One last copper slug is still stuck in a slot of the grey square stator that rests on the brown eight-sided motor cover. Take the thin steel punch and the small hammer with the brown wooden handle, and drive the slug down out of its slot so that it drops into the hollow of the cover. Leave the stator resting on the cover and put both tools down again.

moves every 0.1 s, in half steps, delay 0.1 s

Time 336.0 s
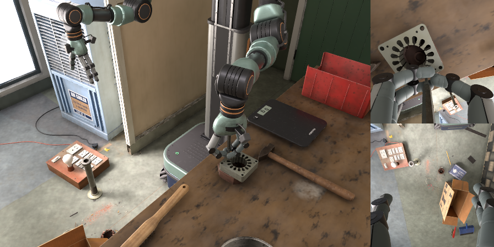C539 R395667540500600500575500434126t500425646i512574647m488574647e447625597 L525662416497600496407495464000t500506629i512495630m488495630e561609488

hold
L512562508
hold
L512562508
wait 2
L511564509
hold
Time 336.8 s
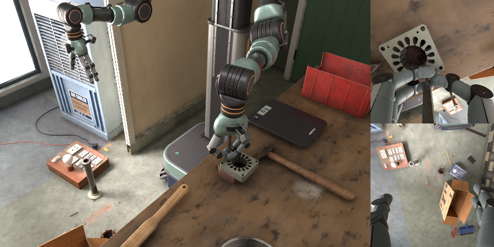C539 R395667540500600500575500434126t500425646i512574647m488574647e447625597 L526662416497600496407495464000t500506629i512495630m488495630e561609488

hold
L510564506
hold
hold
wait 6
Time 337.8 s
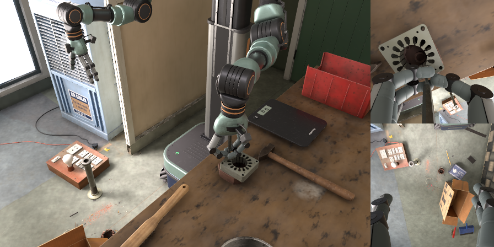C539 R395667540500600500575500434126t500425646i512574647m488574647e447625597 L526662416497600496407495464000t500506629i512495630m488495630e561609488

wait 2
L511566509
hold
L512566508
hold
L512566508
L512566508
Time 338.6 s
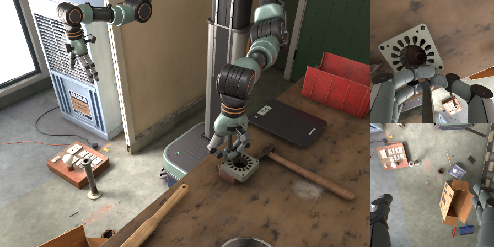C539 R395667540500600500575500434126t500425646i512574647m488574647e447625597 L526662416497600496407495464000t500506629i512495630m488495630e562609489

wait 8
L509568508
hold
hold
hold
hold
L512568508
hold
hold
hold
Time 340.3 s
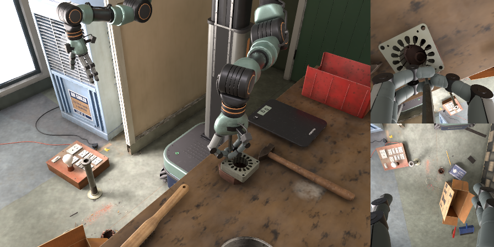C539 R395667540500600500575500434126t500425646i512574647m488574647e447625597 L526662416497600496407495464000t500506629i512495630m488495630e562609489

hold
L513568506
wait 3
L512568508
hold
L510568506
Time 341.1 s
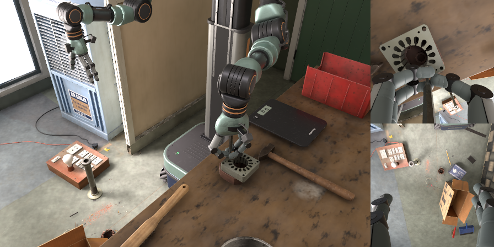C539 R395667540500600500575500434126t500425646i512574647m488574647e447625597 L527662416497600496407495464000t500506629i512495630m488495630e562609489

hold
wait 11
L510562506
L510556506
L510550506
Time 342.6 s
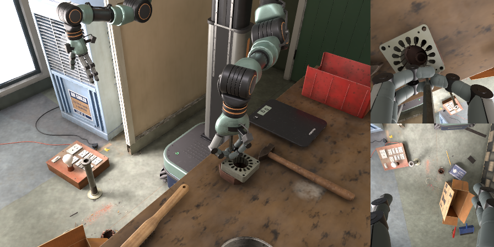C539 R395667540500600500575500434126t500425646i512574647m488574647e447625597 L527662416497600496407495464000t500506629i512495630m488495630e562609488

L508544505
L508536505
L507530504
L507524504
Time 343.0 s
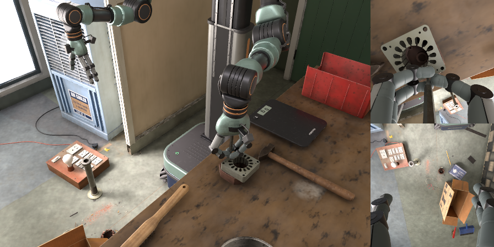C539 R395667540500600500575500434126t500425646i512574647m488574647e446625597 L527662416497600497407496464000t500506629i512495630m488495630e563609488

L505518503
hold
hold
hold
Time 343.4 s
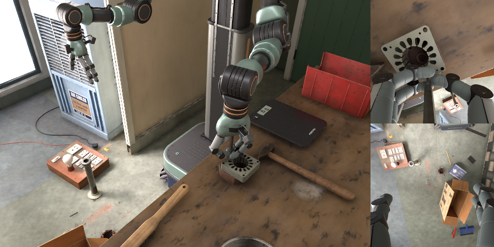C539 R395667539500600500575500434126t500425646i512574647m488574647e446626597 L527662416497600498407496464000t500506629i512495630m488495630e563609488

L506512506
L506508506
L504504505
L504500505
